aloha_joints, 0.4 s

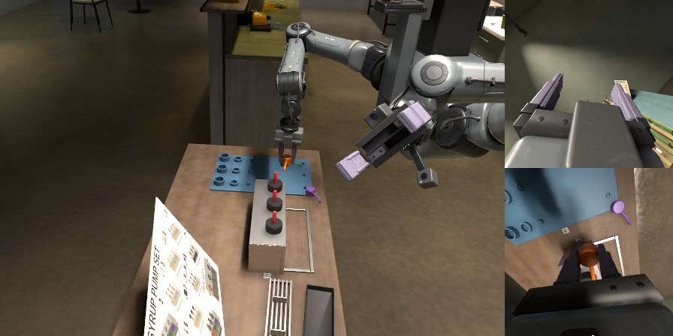R joints 98 58 -114 134 -74 -9 95, 323 -257 967, 0 0 -100, -94 35 0, 35. L joints 20 129 -5 130 -65 -63 116, 434 585 1489, 64 74 22, 55 -25 -80, 94. Torso joints 477. Base. Camera 672 1030 1748, -14 -84 -53, -99 15 3
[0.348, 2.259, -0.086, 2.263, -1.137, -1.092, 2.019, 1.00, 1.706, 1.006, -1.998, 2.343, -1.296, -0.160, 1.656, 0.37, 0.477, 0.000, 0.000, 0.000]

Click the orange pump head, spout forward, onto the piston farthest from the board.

[0.349, 2.260, -0.085, 2.262, -1.135, -1.091, 2.017, 1.00, 1.812, 0.834, -2.008, 2.329, -1.275, -0.054, 1.511, 0.25, 0.477, 0.000, 0.000, 0.000]
